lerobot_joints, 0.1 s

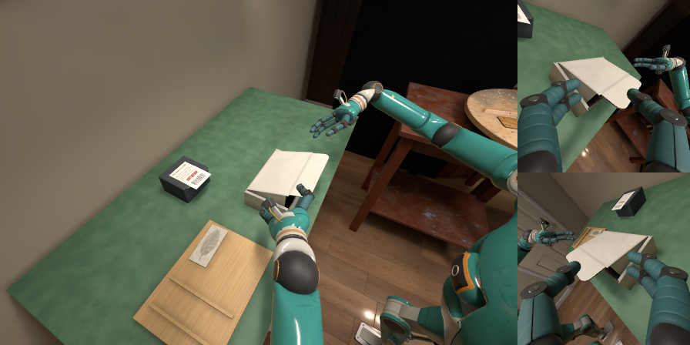R joints 60 66 -9 86 -57 67 -109, 604 -229 174, 31 89 -34, 70 -46 -55, 67, tips 0 -42 145, 12 41 146, -12 42 146. L joints 83 80 -53 120 -99 22 -44, 565 74 174, 51 -78 -35, -56 -62 56, 67, tips 0 43 145, 12 -41 147, -12 -41 147. Torso joints 385. Base. Camera 421 409 641, 38 -57 -73, -81 -58 2
{"right_j1.pos": 60.2, "right_j2.pos": 66.3, "right_j3.pos": -9.4, "right_j4.pos": 85.7, "right_j5.pos": -57.1, "right_j6.pos": 66.9, "right_j7.pos": -108.8, "right_grip.pos": 53, "right_thumb_x.pos": 0.0, "right_thumb_y.pos": -42.3, "right_thumb_z.pos": 144.8, "right_index_x.pos": 11.5, "right_index_y.pos": 41.5, "right_index_z.pos": 146.4, "right_middle_x.pos": -11.5, "right_middle_y.pos": 41.7, "right_middle_z.pos": 146.1, "left_j1.pos": 83.3, "left_j2.pos": 79.6, "left_j3.pos": -52.7, "left_j4.pos": 119.9, "left_j5.pos": -99.3, "left_j6.pos": 21.7, "left_j7.pos": -44.2, "left_grip.pos": 53, "left_thumb_x.pos": 0.0, "left_thumb_y.pos": 42.8, "left_thumb_z.pos": 145.2, "left_index_x.pos": 11.5, "left_index_y.pos": -41.4, "left_index_z.pos": 146.7, "left_middle_x.pos": -11.5, "left_middle_y.pos": -41.0, "left_middle_z.pos": 147.0, "t1.pos": 385.1, "forward.pos": 0.0, "left.pos": 0.0, "turn_left.pos": 0.0}

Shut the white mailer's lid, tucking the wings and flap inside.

{"right_j1.pos": 62.7, "right_j2.pos": 62.9, "right_j3.pos": -9.8, "right_j4.pos": 79.4, "right_j5.pos": -54.7, "right_j6.pos": 74.3, "right_j7.pos": -117.6, "right_grip.pos": 53, "right_thumb_x.pos": 0.0, "right_thumb_y.pos": -42.5, "right_thumb_z.pos": 144.8, "right_index_x.pos": 11.5, "right_index_y.pos": 41.9, "right_index_z.pos": 146.4, "right_middle_x.pos": -11.5, "right_middle_y.pos": 42.0, "right_middle_z.pos": 146.1, "left_j1.pos": 80.0, "left_j2.pos": 78.3, "left_j3.pos": -50.8, "left_j4.pos": 115.8, "left_j5.pos": -75.4, "left_j6.pos": 20.6, "left_j7.pos": -74.1, "left_grip.pos": 53, "left_thumb_x.pos": 0.0, "left_thumb_y.pos": 43.2, "left_thumb_z.pos": 145.2, "left_index_x.pos": 11.5, "left_index_y.pos": -41.7, "left_index_z.pos": 146.7, "left_middle_x.pos": -11.5, "left_middle_y.pos": -40.5, "left_middle_z.pos": 147.2, "t1.pos": 385.1, "forward.pos": 0.1, "left.pos": 0.0, "turn_left.pos": 0.0}
